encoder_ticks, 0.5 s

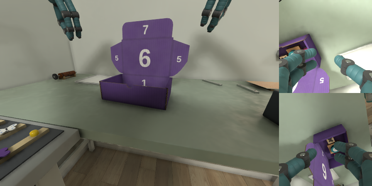R joints 121 55 -68 82 111 -88 -100, 555 -57 1037, 1 31 -95, -93 35 11, 30, tips 0 -24 145, 12 22 146, -12 23 147. L joints 93 93 -45 100 105 -97 -81, 500 358 1021, 14 -12 -98, 45 89 -4, 30, tips 0 24 146, 12 -24 146, -12 -23 147. Torso joints 396. Base. Head 17 21. Camera 186 27 962, 90 27 -35, 29 -96 0
3425,2670,1274,2986,3313,1046,906,30,0,-24,145,12,22,146,-12,23,147,3110,3107,1537,3191,3238,949,1122,30,0,24,146,12,-24,146,-12,-23,147,396,0,0,2048,2242,2282

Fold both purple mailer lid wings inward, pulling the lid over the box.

3430,2628,1293,2903,3308,1021,759,30,0,-24,145,12,23,146,-12,23,146,3126,3034,1557,3080,3226,930,843,30,0,24,146,12,-23,147,-12,-23,147,396,0,0,2048,2242,2282
